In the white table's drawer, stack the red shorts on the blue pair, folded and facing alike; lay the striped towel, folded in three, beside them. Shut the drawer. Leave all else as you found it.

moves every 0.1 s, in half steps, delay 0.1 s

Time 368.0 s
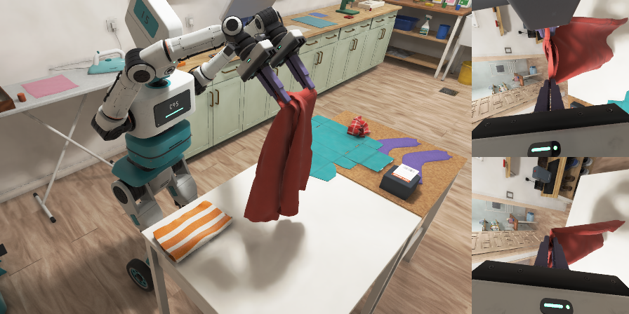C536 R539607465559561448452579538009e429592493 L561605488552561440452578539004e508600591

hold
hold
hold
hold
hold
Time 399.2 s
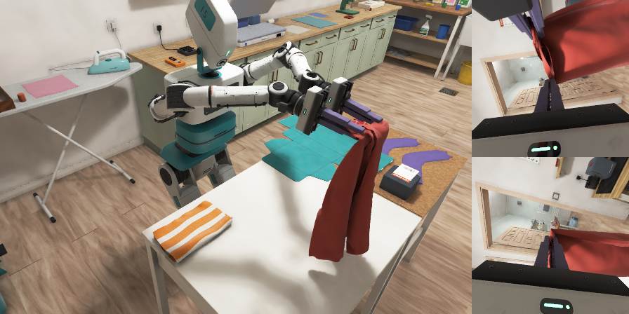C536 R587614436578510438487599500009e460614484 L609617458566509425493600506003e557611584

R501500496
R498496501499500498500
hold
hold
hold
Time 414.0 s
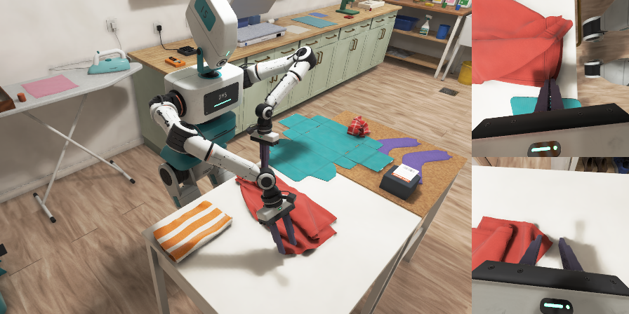C536 R552730434534588467424506436045e461644473 L540731550508598481428518567003e579622605

R499522502
hold
R500504500
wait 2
R500502500
R500504500
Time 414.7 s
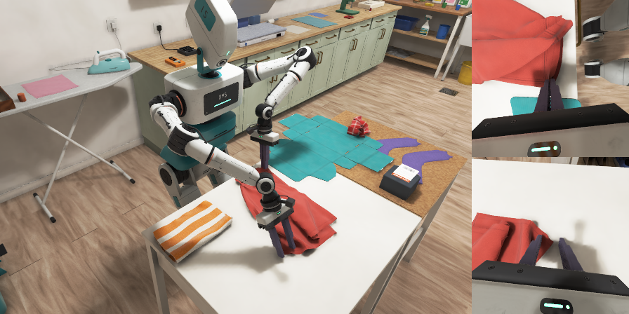C536 R552734434534588467424506436045e461646473 L540731550508598481428518567003e579622605

R500506500
R500506500
R500506500500500500493
hold
hold
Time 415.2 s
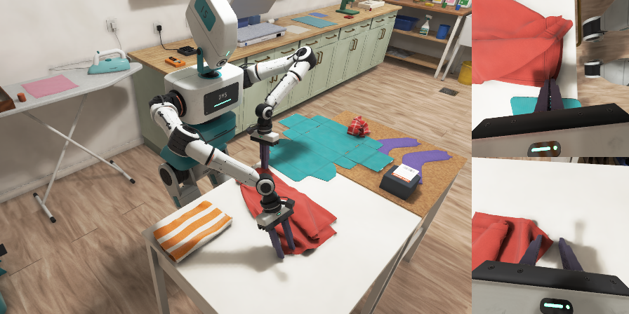C536 R552735434534588467424506436045e462646473 L540731550508598481428518567003e579622605

hold
hold
hold
R501504502500500500492
R505504504
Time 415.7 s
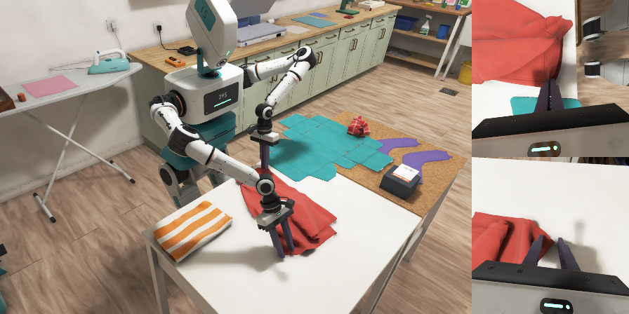C536 R552735434534588467424506436038e462646473 L540731550508598481428518567003e579622605

R505504505500500500490
R507504506500500500490
R505508505501500502494
R505508505
R505510505500500500494
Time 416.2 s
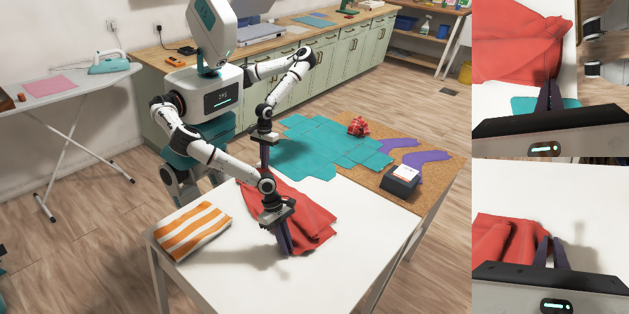C536 R553735435534588467424506436014e463647473 L540731550508598481428518567003e579622605

R505510505500500500500
R505510505
R506510508
R506510508
R504510507
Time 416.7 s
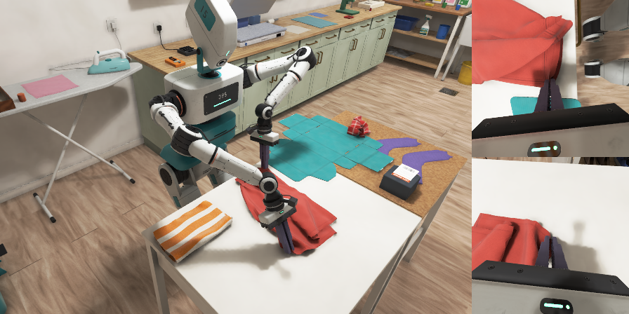C536 R555735436534588467423506436007e464647474 L540731550508598481428518567003e579622605

R505510505
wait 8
R499508502
hold
R499506502
R498498501
R496490501501498502495
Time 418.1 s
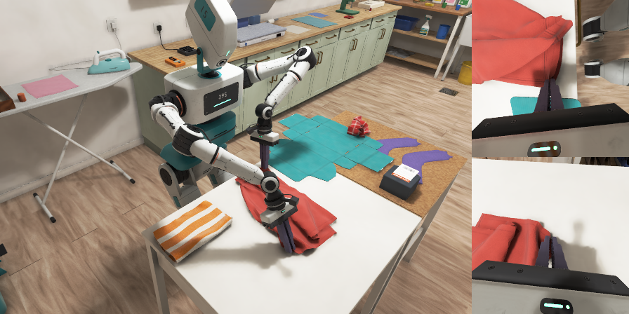C536 R556735437534588467423506436007e465647474 L540731550508598481428518567003e579622605

R495484495502494501500
R496484491501490498500
R494488484501488498500
R492490477501486498500
R489492472501484496500
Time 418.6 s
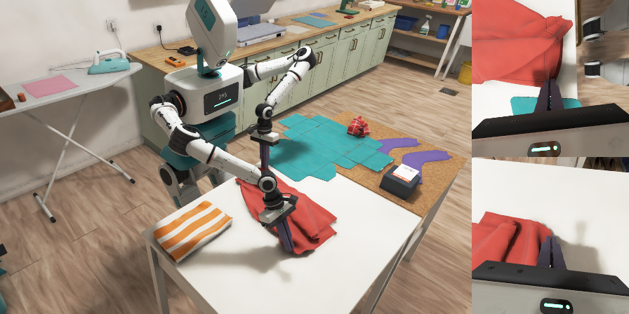C536 R554732435536588470428506431003e462646473 L540731550508598481428518567003e579622605

R485494471501484496500
R485496471501486496500
R487498473503486497500
R484502475503484497500
R484504477501486496500
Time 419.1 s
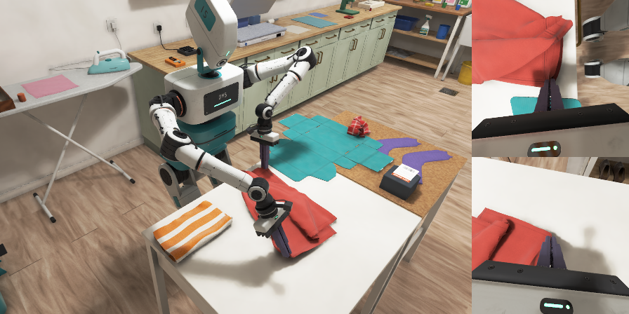C536 R551731428542588477439509422003e455650470 L540731550508598481428518567003e579622605

R486506477501488496500
R487506480501488496500
R485506479501488496500
R486506482501490496500
R491504489
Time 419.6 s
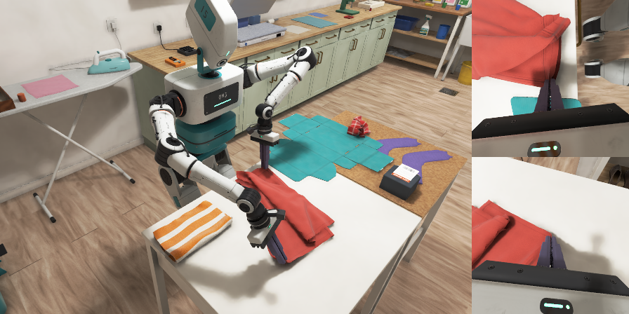C536 R547732423548586485449513415003e450655468 L540731550508598481428519567003e579622605

R497502495
R500500500498500499500
hold
R501500498
hold
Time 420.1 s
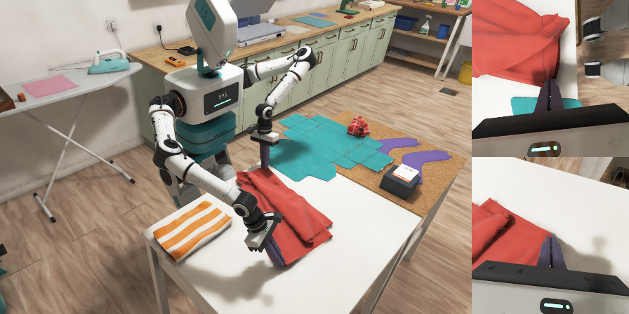C536 R545733421549586486452513414003e449656468 L540731550508598481428519567003e579622605

hold
R501502498501500498500
R501504496503498497517
R500504494503500497500
R499504496503500497522
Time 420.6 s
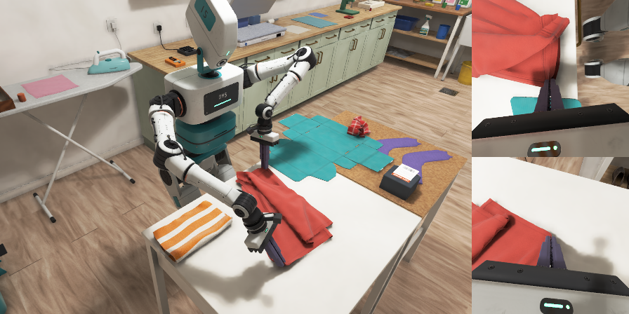C536 R545733421550586487452515413003e449657468 L540731550508598481428519567003e579622605

R499502496
R499502498
R499500498
R495500495
R491500487501500498500
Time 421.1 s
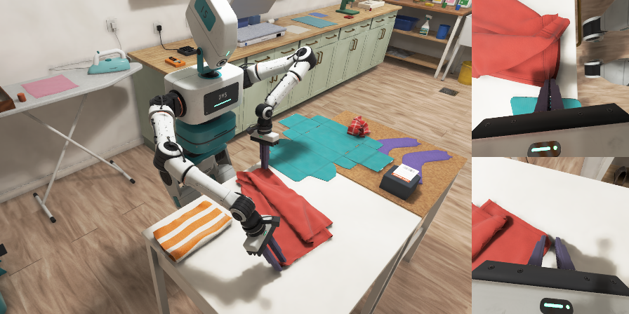C536 R545733420551585488453517414025e449659468 L540731550508598481428518567003e579622605

R488500478503500497500
R485500473503502497500
R483498470503504497500
R483492470502504499500
R483486472502504501505
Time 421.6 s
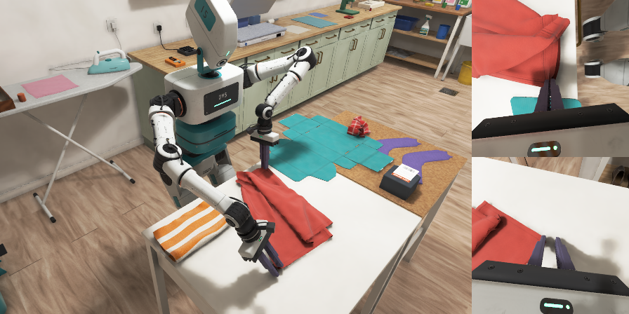C536 R542733414553584489452520415025e448661468 L540731550508598481428518567003e579622605

R489476480499506504500
R493464490494506507520
R505456505493504509500
R514452518494506507500
R523452529494506507500
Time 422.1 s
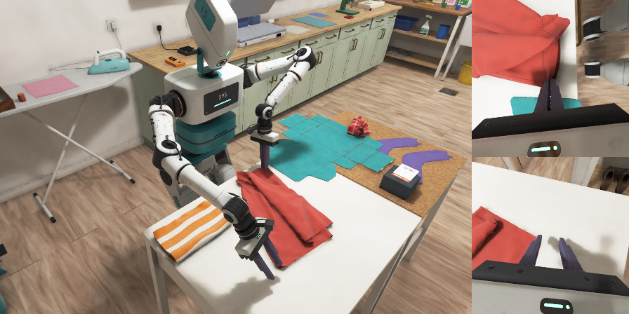C536 R539726410550586485447516417045e448656468 L540731550508598481428518567003e579622605

R526454534493506509500
R532460542493506509500
R537470546494506507500e525458513
R540476549494508507500e535464516
R546478552496508505500e540470520
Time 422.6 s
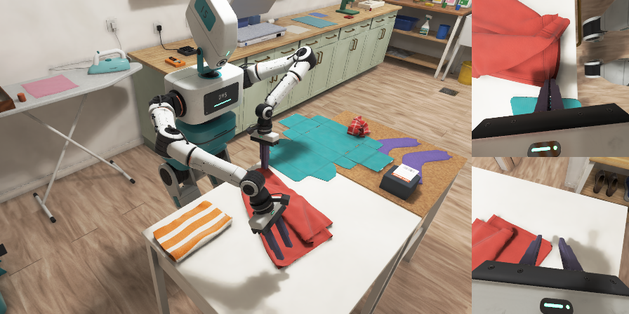C536 R547714420543587477442507419045e452645469 L540731550508598481428518567003e579622605

R548482553496506505500e544480521
R546488550496504505500e545484523
R544492550497504503500
R540496544497506503500
R524498525
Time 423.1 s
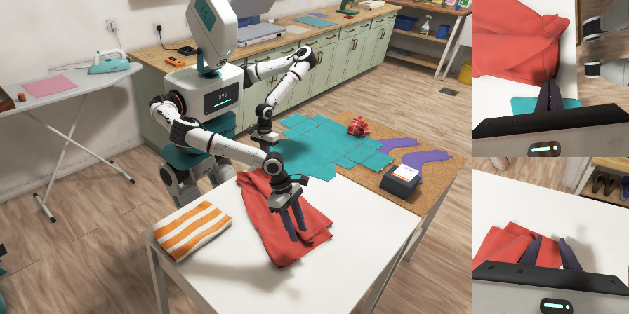C536 R560710434537588471437502423045e464639475 L540731550508598481428518567003e579621605

hold
R500500500
hold
hold
hold
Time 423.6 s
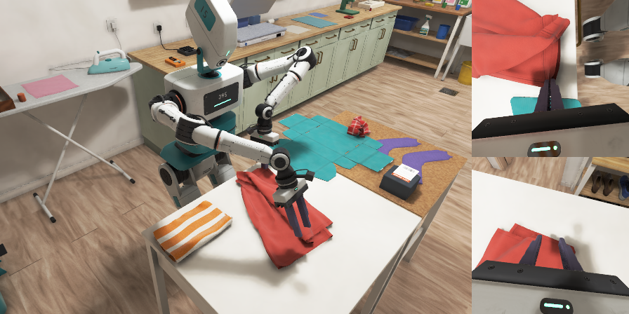C536 R563710437536589470435500424045e467638477 L540731550508598481428518567003e579622605

R512500516497500497500
R527500530495502495500
R537500539495502495500
R536502541495502495500
R536504543495502495500
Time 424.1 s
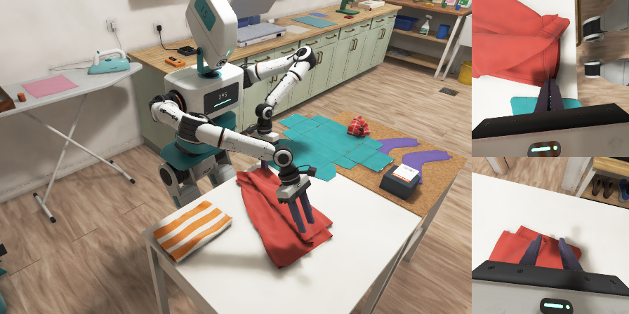C536 R568710442538587468435500424045e470637479 L540731550508598481428518567003e579621605

R540504544493502494500
R541508547493502494500
R541510547494504492500
R539510546494504492500
R539510546493502494500
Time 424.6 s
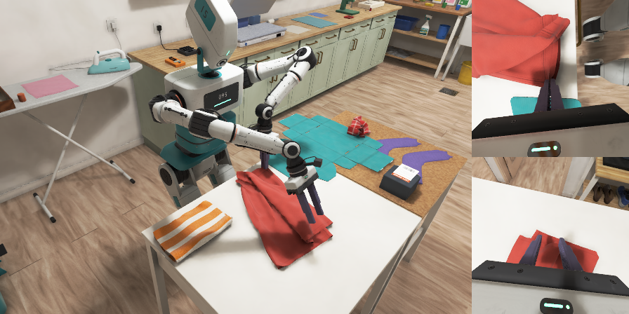C536 R579712454542582462433500426045e478637484 L540731550508598481428518567003e579621605

R538516544495502496500
R536520541495502496500
R533526538495502496500e537512537
R531532538495502496500
R530534535495502496500
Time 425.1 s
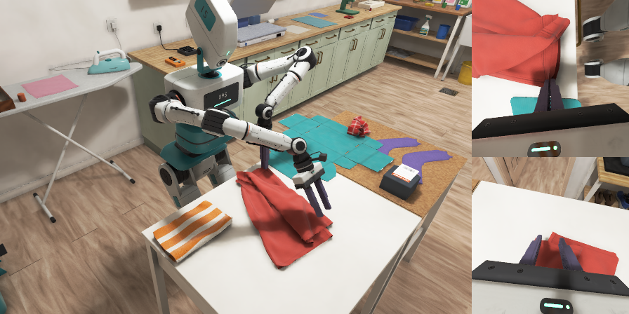C536 R589717466544578456431499428045e488640493 L540731550508598481428518567003e579622605

R527536530494502498500e529538529
R524536527494502498500e521544522
R520532524e519542520
R511520513496502499500e509526513
R503506505498500499500
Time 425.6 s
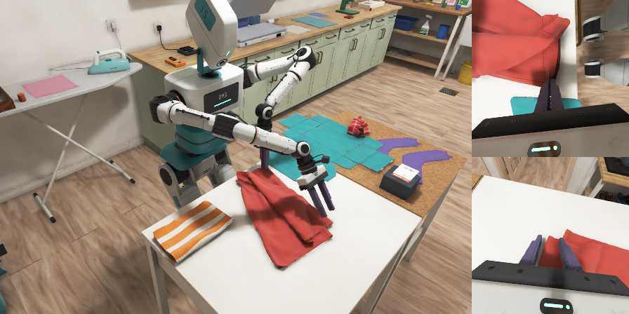C536 R596726474544576452430497429045e495649501 L540731550508598481428518567003e579622605

hold
hold
R501508498
R501516498
R498522499
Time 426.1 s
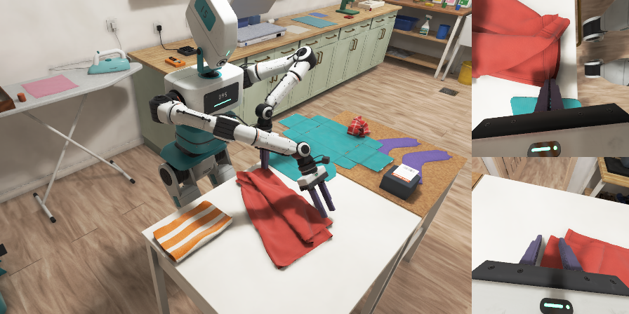C536 R596727474545575452429496429045e496651501 L540731550508598481428518567003e579621605

R498522499
R501522498501502498500
R501520498
hold
hold
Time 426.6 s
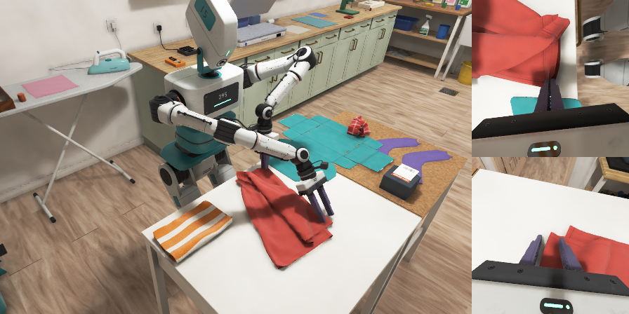C536 R596733474545575451429497430045e496655502 L540731550508598481428518567003e579621605

hold
R500502500
R500504500
hold
R500504500
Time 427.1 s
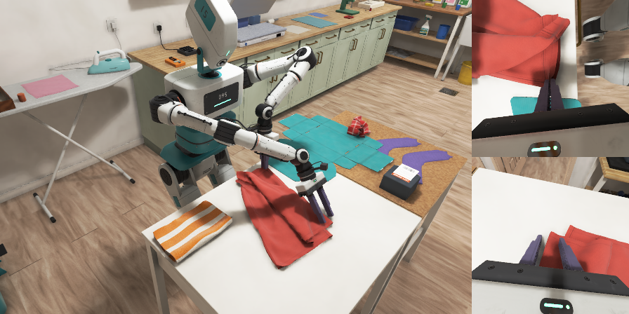C536 R596734474545575451429497430045e496655502 L540731550508598481428518567003e579621605

R500504500500500500493
hold
hold
hold
hold
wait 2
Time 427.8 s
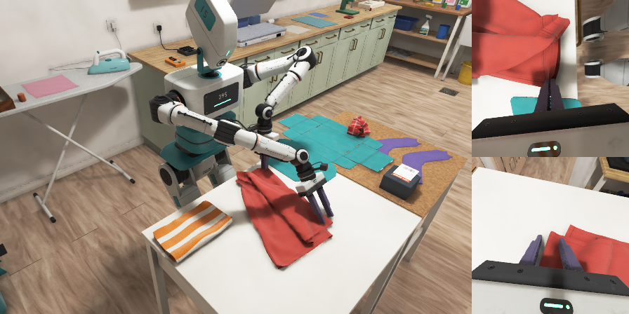C536 R596734474545575451429497430038e496656502 L540731550508598481428518567003e579621605

R500502500
R498504499502500501492
R497504497
R495504496500500500490
R493504494500500500490
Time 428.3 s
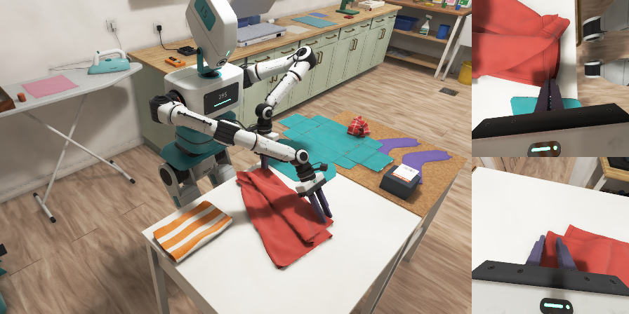C536 R596735474545575451429497430021e496656502 L540731550508598481428519567003e579621605

R493506494500500500494
R494508492
R493508494501500502494
R491508493
R493508494500500500495
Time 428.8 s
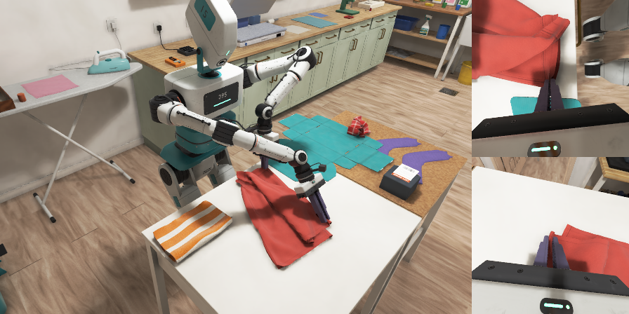C536 R594735473545575452429497429011e495655500 L540731550508598481428519567003e579621605

R492510492500500500495
R492510492
R492510492
hold
R495510495
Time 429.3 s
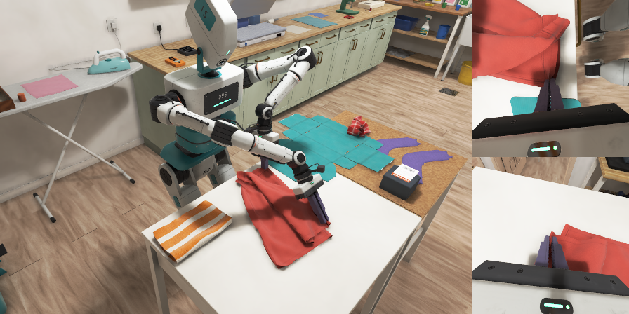C536 R593735471546575452429497429008e494654499 L540731550508598481428519567003e579622605

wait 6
R495508496
hold
R497506497
R497504497
R497492495501502502500
R496478493
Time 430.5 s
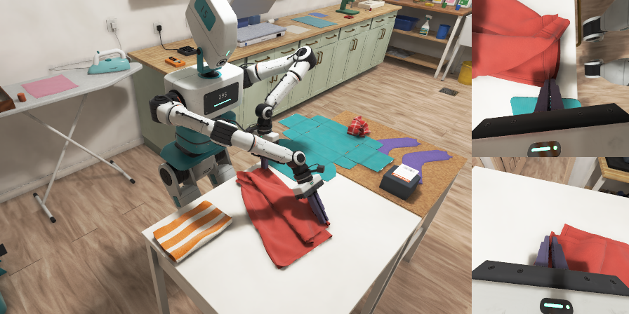C536 R593735471545575452429497429008e494654498 L540731550508598481428519567003e579622605

R498462493
R499454496
R501450498
R501450498501500498500
R503448497501500496500
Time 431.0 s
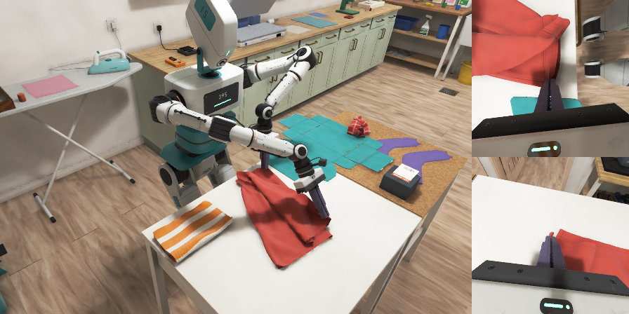C536 R592725470544575452429497430003e492648496 L540731550508598481428518567003e579621605

R504444495
R503444497499500498500
R502442499499500496500
R501442496
R500444494499500498500
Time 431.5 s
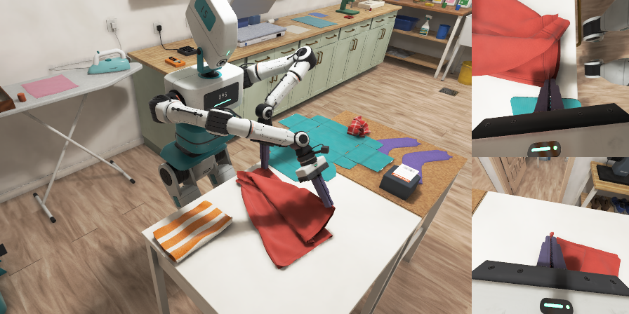C536 R593710469547574452429499430003e489640495 L540731550508598481428518567003e579621605

R500444494
R500446494
R498446491499500498500
R496448491
R496452491
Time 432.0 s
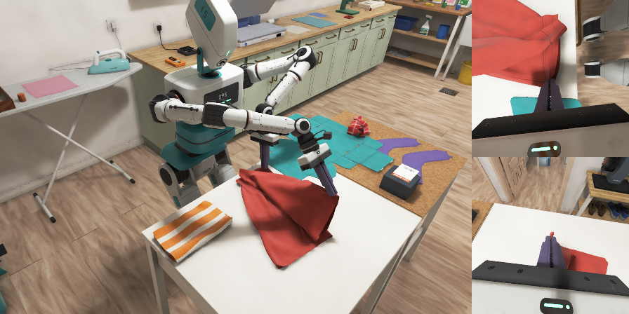C536 R593694467548573451429500430003e486633494 L540731550508598481428518567003e579621605

R498454491498500499500
R498458491e495480505
R498464493e495482505
R499478496499500498500e496488501
hold
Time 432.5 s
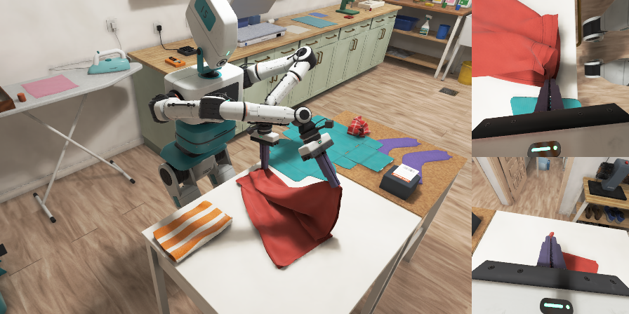C536 R592683465549572450429499430003e484628494 L540731550508598481428518567003e579622605

hold
hold
hold
hold
hold
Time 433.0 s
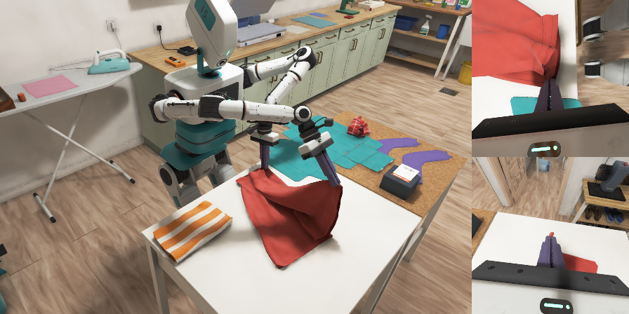C536 R592682465549571450429500430003e484627494 L540731550508598481428518567003e579621605

hold
hold
hold
hold
R491504489502502501500
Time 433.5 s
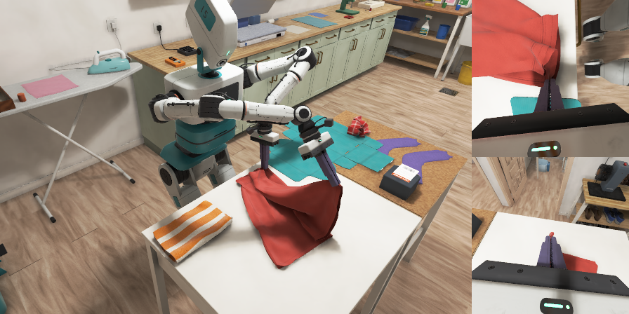C536 R592682465549571450429500430003e484627494 L540731550508598481428518567003e579621605

R479510478503504503500
R475514472503504503500
R475516472
R473518470502504501500
R473522472504504501500
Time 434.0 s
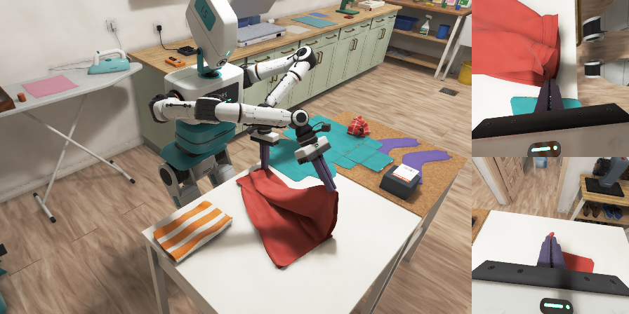C536 R587685460547573450427500431003e480628490 L540731550508598481428518567003e579622605

R473524472506504502500
R471526469506504502500
R471530469504504501500
R471532469504504501500
R469532469506504502500
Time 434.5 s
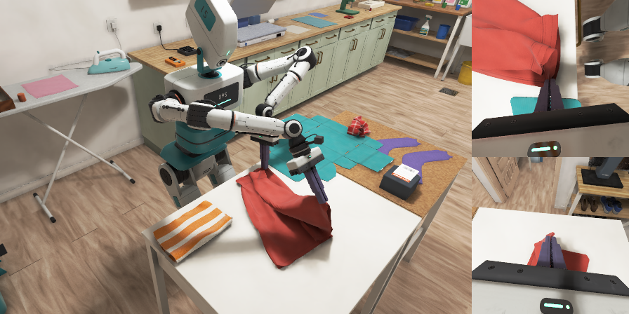C536 R579691452544575451425502434003e475630484 L540731550508598481428518567003e579622605

R469532471506504502500
R469534471506504502500
R467534468508504502500
R467536470508504500500
R469536471508506500500
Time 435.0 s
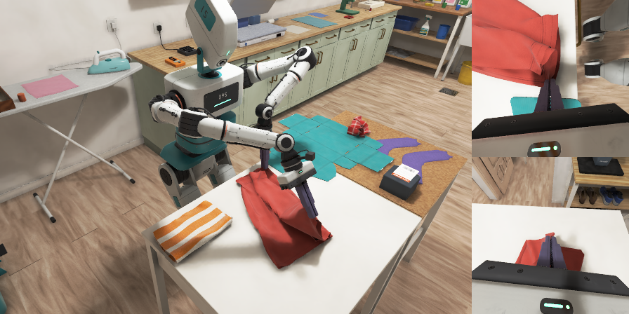C536 R570701443542579454422505437003e468634479 L540731550508598481428518567003e579622605

R469536471508506502500e483514487
R469536471508504502500e483514487
R469536471508504502500e481516486
R469536471508506500500e481518486
R470534473508504500500e480514488
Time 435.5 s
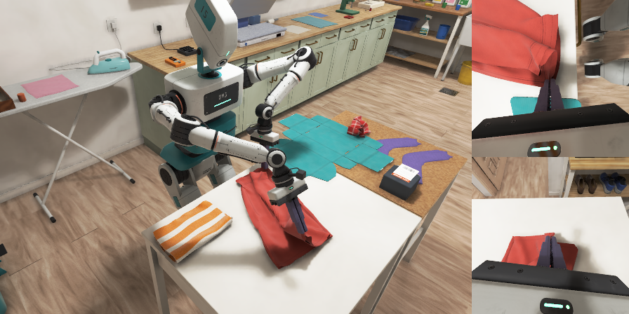C536 R562711435539582458419508442003e463639475 L540731550508598481428519567003e579621605

R468534472508504500500e481520486
R470530473508504500500e480518488
R470532473506504500500
R473530478506504500500
R473528478506504500500
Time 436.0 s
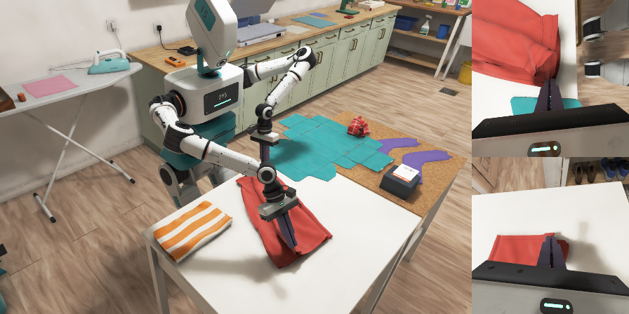C536 R553720428537585463417513445003e458643471 L540731550508598481428518567003e579622605

R475526478506504500500
R474526480506504500500
R476524483506502500500
R478522483504502501500
R488514490502502501500
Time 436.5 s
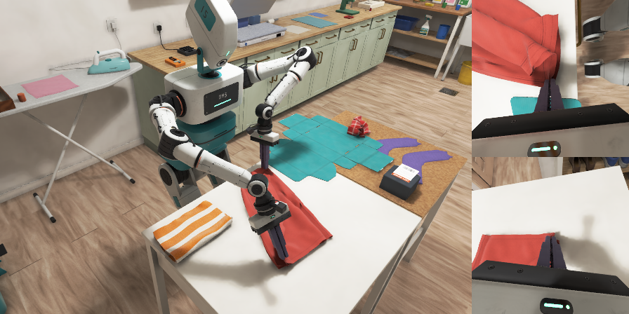C536 R546727423537587467415516449003e453648469 L540731550508598481428518567003e579622605

R497504497
hold
hold
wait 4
R499508498501500498500
R495516496503500497500
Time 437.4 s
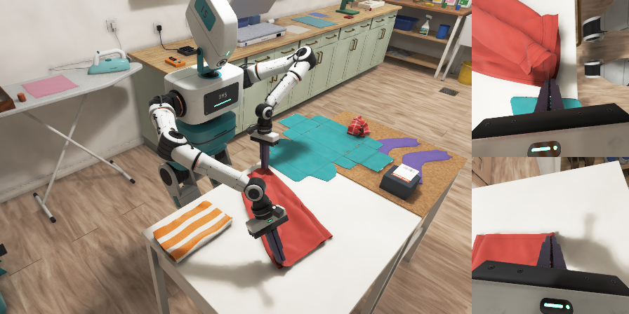C536 R544729421536588468415517450003e453649469 L540731550508598481428518567003e579622605

R493520496503500497500
R495514496503500497517
R497508497
R497506497500500500522
hold
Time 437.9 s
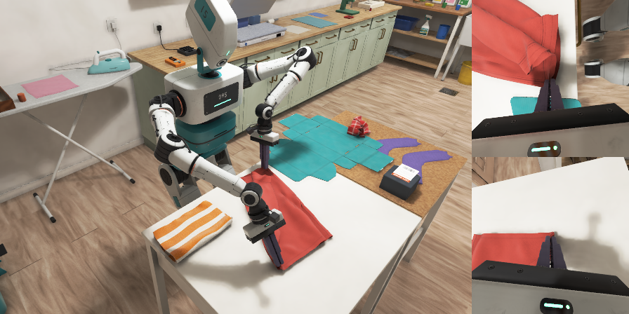C536 R543732420539587470416520450003e451652468 L540731550508598481428518567003e579622605

hold
R496500499
R493500496
R486498492502500499500
R479500488503500497500
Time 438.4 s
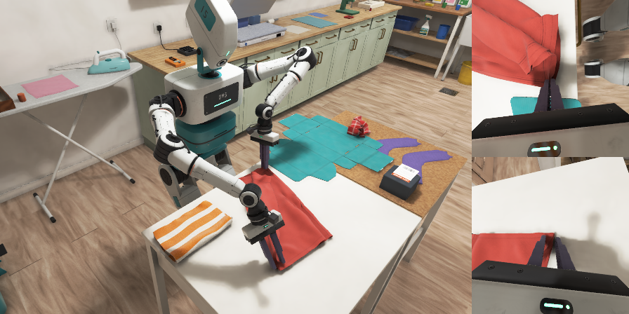C536 R542733420538587470416520450025e450652468 L540731550508598481428518567003e579622605

R473500484
R472500482
R472494482
R471488484500500500505
R476476489499500504500
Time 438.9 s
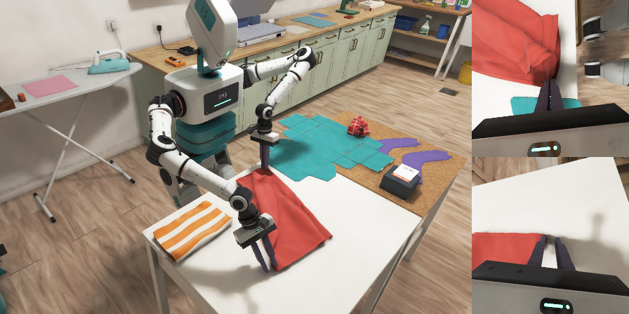C536 R535732416540587471416522451025e443652467 L540731550508598481428518567003e579622605

R483466495500500508520
R493456510502498509500
R499454525504498507500
R501452534504498507500
R501454540506498510500
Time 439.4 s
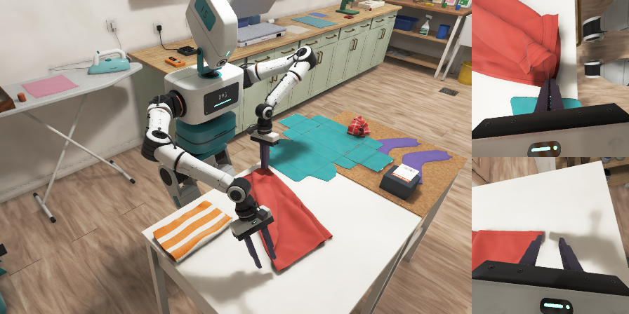C536 R531723417535589472415518450045e441647467 L540731550508598481428518567003e579622605

R502458546506498510500
R502464551507498510500
R501472554508500508500e510472507
R502480561508500508500
R504482568508500508500
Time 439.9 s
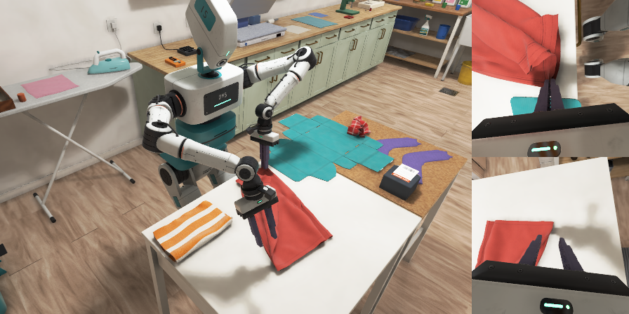C536 R532712429528593478415514450045e442639468 L540731550508598481428518567003e579622605

R505482572509500507500
R505484578509498507500
R504486582509498507500
R504488584509500507500
R503490586508500508500
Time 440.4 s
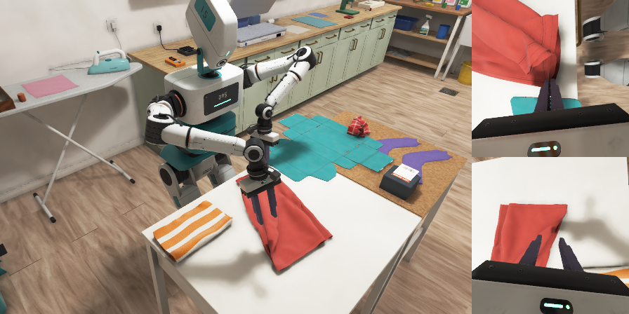C536 R533708450522596485414512450045e444634470 L540731550508598481428518567003e579622605

R501494585510500509500
R500496583510500507500
R496498580509500507500e514486508
R495500578509502507500e514482510
R492502574509504505500
